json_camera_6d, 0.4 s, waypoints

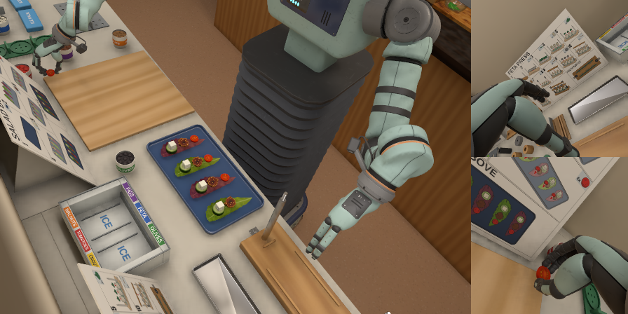R -552 -256 1210, -18 63 76, -94 12 -32, 19, tips 13 24 104, 18 56 105, 3 55 105. L 169 141 741, -17 62 76, 68 -49 55, 81, tips 13 10 103, 18 -89 104, 3 -90 105. Base. Camera 908, 17 -63 -76
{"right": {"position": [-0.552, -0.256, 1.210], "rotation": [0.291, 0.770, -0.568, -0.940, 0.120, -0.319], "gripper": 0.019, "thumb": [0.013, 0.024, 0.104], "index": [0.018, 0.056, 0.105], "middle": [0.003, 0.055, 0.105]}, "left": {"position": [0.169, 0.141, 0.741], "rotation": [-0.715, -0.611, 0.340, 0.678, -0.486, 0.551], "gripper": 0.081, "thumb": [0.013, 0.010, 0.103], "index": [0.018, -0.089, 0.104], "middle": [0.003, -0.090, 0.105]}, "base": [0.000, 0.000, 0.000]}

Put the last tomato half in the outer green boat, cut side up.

{"right": {"position": [-0.474, -0.240, 1.159], "rotation": [0.454, 0.736, -0.502, -0.872, 0.252, -0.418], "gripper": 0.004, "thumb": [0.013, 0.028, 0.103], "index": [0.018, 0.053, 0.104], "middle": [0.003, 0.054, 0.104]}, "left": {"position": [0.169, 0.141, 0.741], "rotation": [-0.715, -0.612, 0.339, 0.678, -0.486, 0.551], "gripper": 0.081, "thumb": [0.013, 0.010, 0.103], "index": [0.018, -0.089, 0.104], "middle": [0.003, -0.090, 0.105]}, "base": [0.000, 0.000, 0.000]}
